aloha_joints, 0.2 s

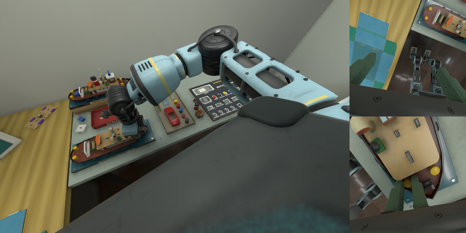R joints 118 16 -109 99 -90 71 16, 457 -27 53, 0 2 -100, 92 -40 -1, 14. L joints 12 137 35 107 137 -89 37, 399 298 402, 0 0 -100, 0 -100 0, 110. Torso joints 420. Base. Head -32 54. Camera 169 -38 517, 49 -31 -81, -54 -84 0
[0.211, 2.385, 0.617, 1.874, 2.398, -1.549, 0.651, 1.00, 2.057, 0.279, -1.897, 1.723, -1.573, 1.234, 0.274, 0.13, 0.420, 0.000, 0.000, 0.000, -0.565, 0.950]

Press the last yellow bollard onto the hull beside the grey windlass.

[0.210, 2.385, 0.617, 1.873, 2.397, -1.549, 0.650, 1.00, 2.056, 0.279, -1.896, 1.720, -1.570, 1.236, 0.270, 0.25, 0.420, 0.000, 0.000, 0.000, -0.565, 0.950]
